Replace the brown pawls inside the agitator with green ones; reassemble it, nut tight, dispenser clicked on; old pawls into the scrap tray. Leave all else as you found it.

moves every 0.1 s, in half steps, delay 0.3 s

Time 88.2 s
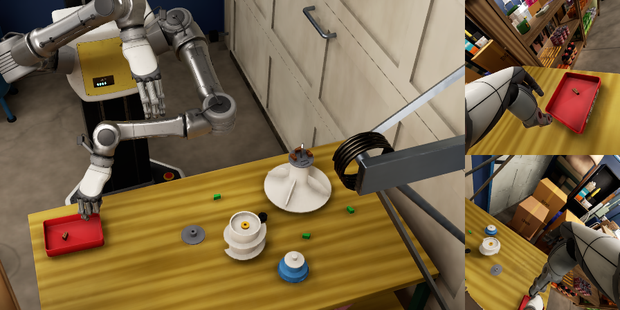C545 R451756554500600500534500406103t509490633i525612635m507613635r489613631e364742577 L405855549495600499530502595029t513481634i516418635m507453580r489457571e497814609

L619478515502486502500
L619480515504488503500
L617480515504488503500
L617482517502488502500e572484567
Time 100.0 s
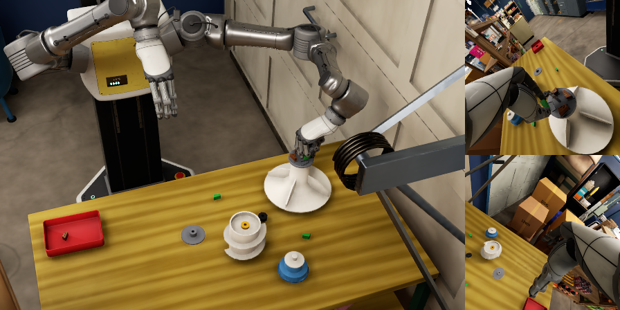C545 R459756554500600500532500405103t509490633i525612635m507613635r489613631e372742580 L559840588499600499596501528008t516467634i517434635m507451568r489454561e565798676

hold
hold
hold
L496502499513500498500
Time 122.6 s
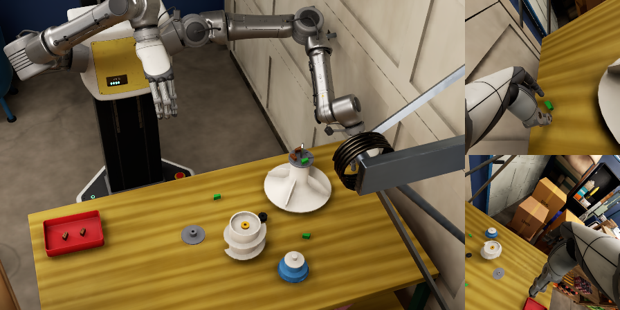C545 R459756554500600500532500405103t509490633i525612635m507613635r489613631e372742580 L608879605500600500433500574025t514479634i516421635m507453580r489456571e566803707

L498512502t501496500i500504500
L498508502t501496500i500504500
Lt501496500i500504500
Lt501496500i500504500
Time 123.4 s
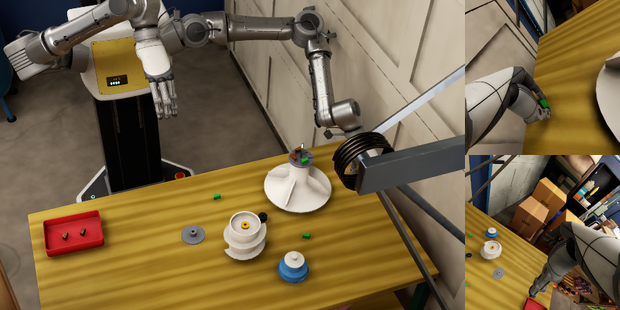C545 R459756554500600500532500405103t509490633i525612635m507613635r489613631e372742580 L608883605500600499435500576009t516468634i517431636m507453580r489456571e566805706

Lt501492498i501508498m500500497r500500497
Lt501489497i502511497
Lt501489497m500500496r500500497
Lt501488497i501511497m500500497r500500497
L498494502t501488497m500500497r500500497
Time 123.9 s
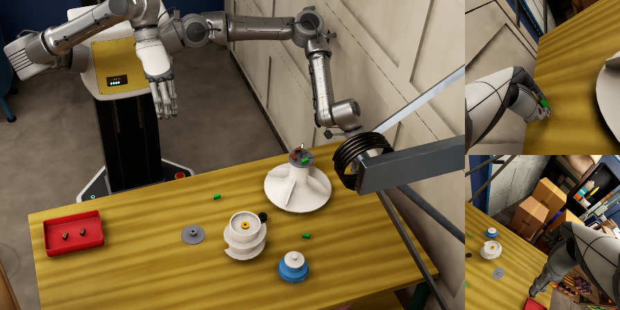C545 R459756554500600500532500405103t509490633i525612635m507613635r489613631e372742580 L608883605500600499435500576007t516467634i517433635m507453578r489456569e566805706

L498486502t501488497m500500497r500500497
L494470501500504500500t501489497m500500497r500499497
L486454499500508500500t501489497m500500497r500499497
L472438497500514500500t501489497m500500497r500499497
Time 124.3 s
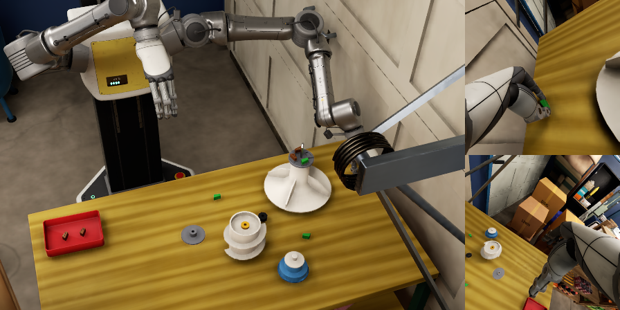C545 R459756554500600500532500405103t509490633i525612635m507613635r489613631e372742580 L608882605500600499435500576007t516466634i517433636m507453574r489456565e566805706

L456424493500516500500t501489497m500500497r500499498
L443418491500518500500t501489497m500500497r500499498
L433418489500520500500t501489497m500499498r500499499
L425420487498520500500t501489497m500499498r500499499
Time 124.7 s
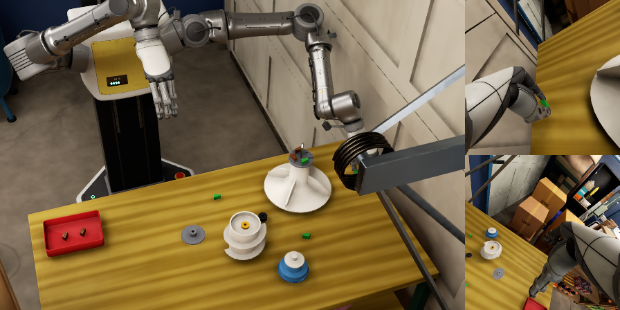C545 R459756554500600500532500405103t509490633i525612635m507613635r489613631e372742579 L605873604500600499440501580007t516466634i517433636m507453571r489455562e566800708

L419422488500520500500t500489497m500499499
L413426487500520502500t500489497
L411430485500520502500t500489497
L411438485500518502500t500489497
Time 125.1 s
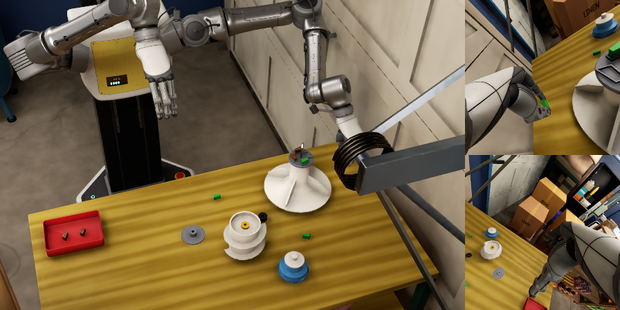C545 R459756554500600500532500405103t509490633i525612635m507613635r489613631e372742579 L589855601501600499453502588008t516466634i517433636m507452568r489454560e565788712

L413446485500518502500t500489497
L421458487500516500500t500489497e500492488
L433474489500514500500t500489497
L453490493500510502500t500489497
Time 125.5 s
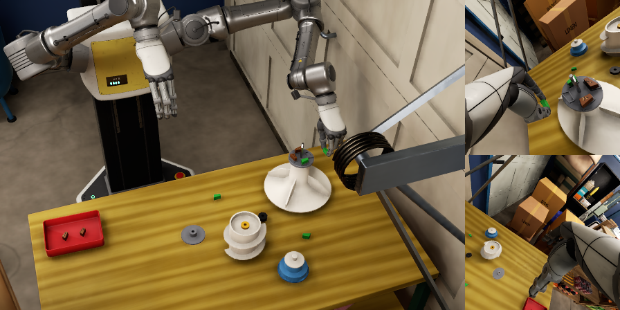C545 R459756554500600500532500405103t509490633i525612635m507613635r489613631e372742580 L571842598500600498465502594008t516466634i517433636m507452568r489454560e564783712

L476506497500506502500t500489497
L494514501t500489497
L500512502t500489497
L498506502t500489497i502512496
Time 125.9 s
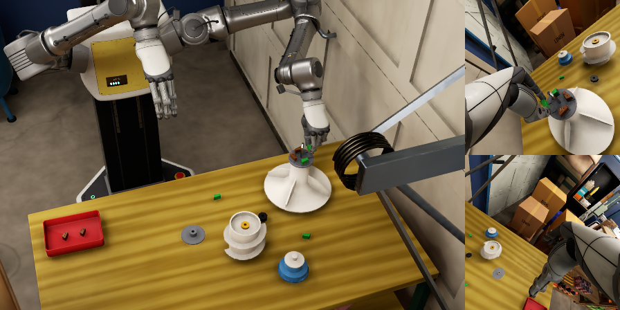C545 R459756554500600500532500405103t509490633i525612635m507613635r489613631e372742580 L562840596500600498472502596008t516466634i517433636m507452568r489454560e564783711

Lt500489497
Lt500489497
Lt500489497
Lt500489497
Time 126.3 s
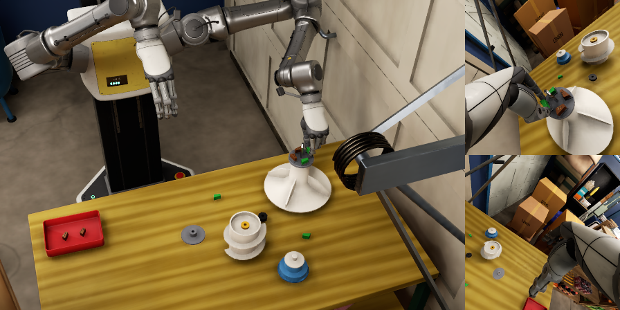C545 R459756554500600500532500405103t509490633i525612635m507613635r489613631e372742580 L562842596500600498473502596008t516466634i517434635m507452568r489454560e564784711

L500500500503500505500t500489497
L502502498507500516500t500489497
L502504498509502518500t500489497
L500506498507502516500t500489497
L500504500t500489497i502511497
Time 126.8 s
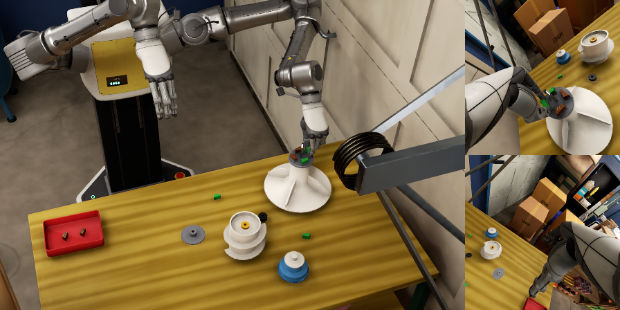C545 R459756554500600500532500405103t509490633i525612635m507613635r489613631e372742580 L562842596498600500472500596008t516466634i517434635m507452568r489454560e564784709

L500500500500500500500t500489497
L500500502497498493500t500489497
L498502502494498487500t499489497
L493502503493500484500t499489497
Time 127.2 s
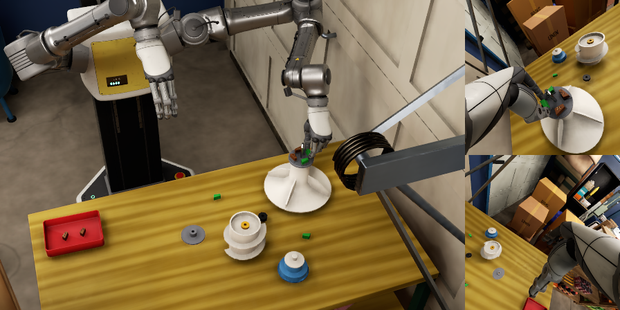C545 R459756554500600500532500405103t509490633i525612635m507613635r489613631e372742580 L562844596488599504474493596008t516467634i517433635m507452568r489454560e565785708

L493502505493500484500t500489497
L493500503494500489500t500488497
Lt500488497
Lt500488497
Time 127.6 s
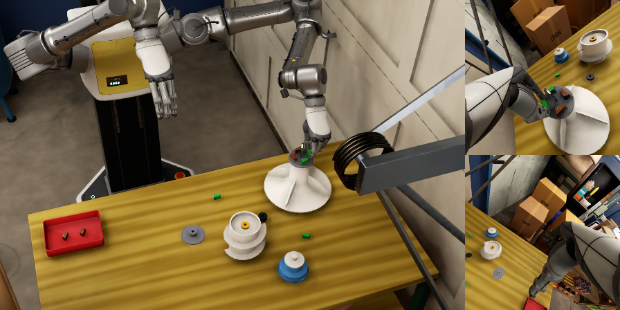C545 R459755554500600500532500405103t509490633i525612635m507613635r489613631e372742580 L562845596497600500473499596008t516467634i517434636m507452568r489454560e564785710

Lt500488497
Lt500488497
Lt500494498i501505498
Lt500500499i500500501
Lt500501500i500499500
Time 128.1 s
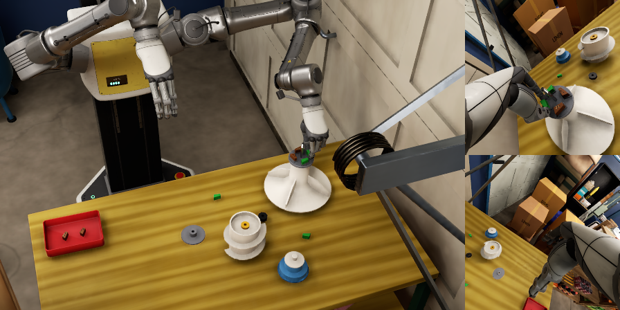C545 R459756554500600500532500405103t509490633i525612635m507613635r489613631e372743580 L562845596500600498473502596008t516467634i517434636m507452568r489454560e564785710

hold
Lt500501500i500499499
Lt500501500
Lt499504500i499495500m500500501r500500501
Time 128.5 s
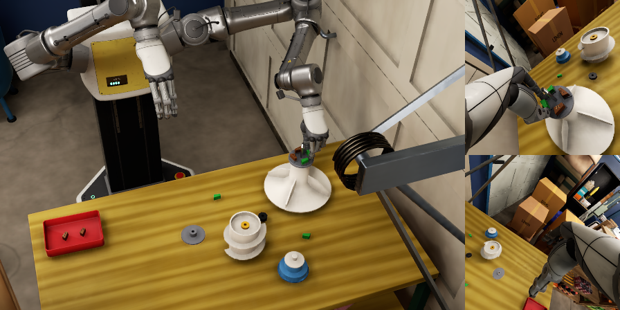C545 R459756554500600500532500405103t509490633i525612635m507613635r489613631e372743580 L562845596500600498473502596010t515468634i517432636m507452568r489454560e564785710

Lt499507500i499492500m500501506r500502505
L497494504t498510500i499489500m500502508r500503507
L497486504t499508500i500491500m500502508r500503507
L498478502m500500506r500501506
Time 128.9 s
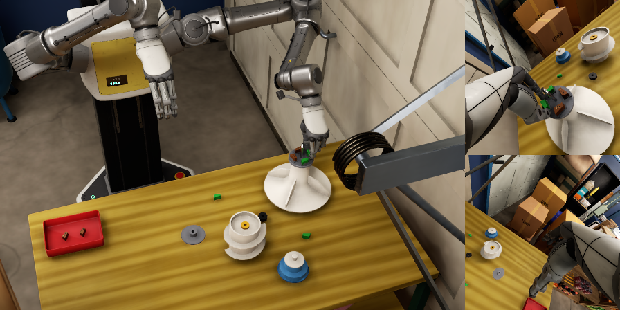C545 R459756554500600500532500405103t509490633i525612635m507613635r489613631e372742580 L562845596500600498473502596015t515471634i517429635m507452568r489454561e564785710

L498472502m500499504
L490474498501500494500
L477480493505498485500r500500501
L465488491509494475500
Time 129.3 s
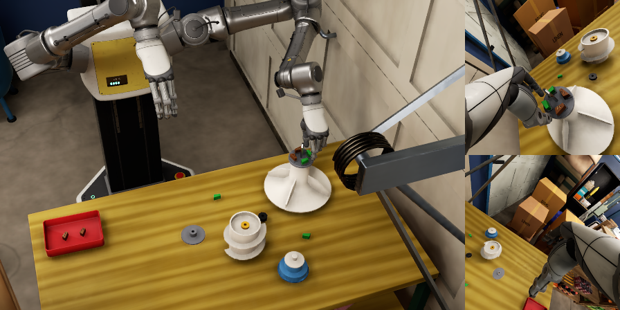C545 R459756554500600500532500405103t509490633i525612635m507613635r489613631e372742580 L562843596500600498473502596027t514480634i516419635m507454577r489457569e564784710

L460492488512494470500m500500501
L460496488512494468500
L462498488512494468500
L465500491512494470500
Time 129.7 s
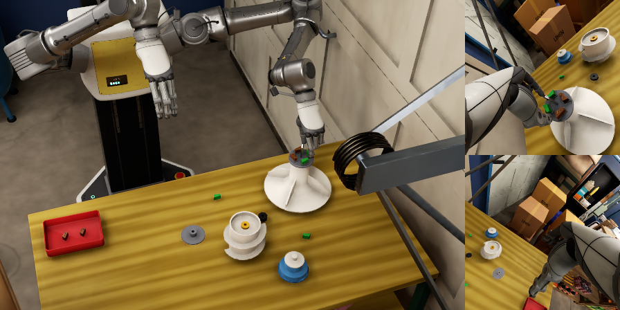C545 R459756554500600500532500405103t509490633i525612635m507613635r489613631e372743580 L558839595512599502470502596029t513481634i517418635m507453579r489457571e565788704

L469502492512494470500
L473502493512494470500
L477502493512494472500
L484502497508496479500
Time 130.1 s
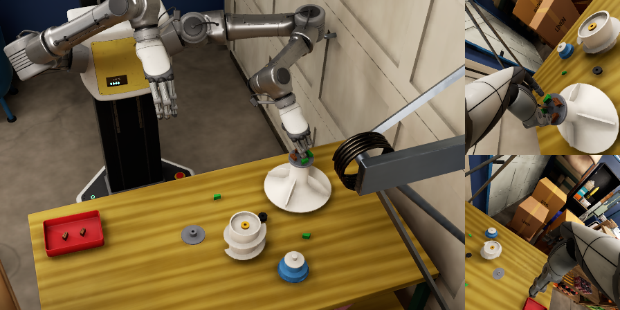C545 R459756554500600500532500405103t509490633i525612635m507613635r489613631e372742580 L552839593533594511467501594029t513481634i517418635m507453580r489457571e566796690

L492500498
hold
hold
hold
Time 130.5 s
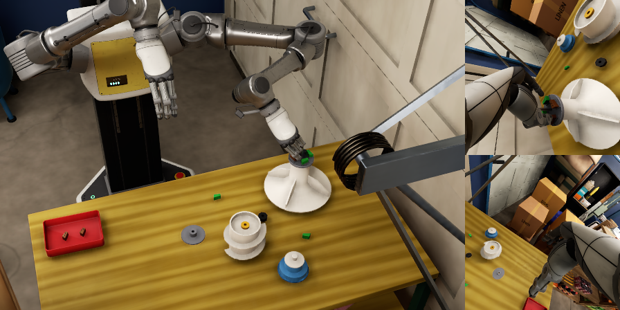C545 R459756553500600500532500405103t509490633i525612635m507613635r489613631e372742580 L549839592548586518463501593029t513481634i517418635m507453580r489457571e565800680

hold
hold
L496500501
hold
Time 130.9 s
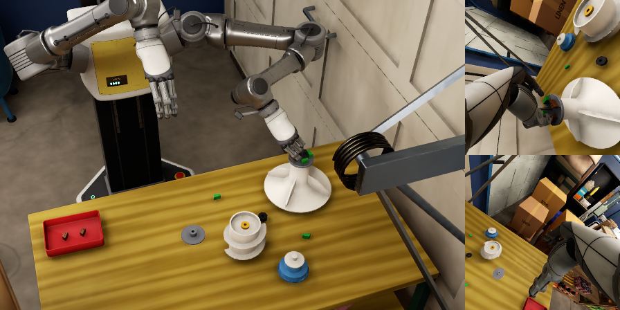C545 R459756554500600500532500405103t509490633i525612635m507613635r489613631e372742580 L549839592548586518463501593029t513481634i517418635m507453580r489457571e565800680

L498500502
hold
hold
L498504502502502500500t501498500i500502500
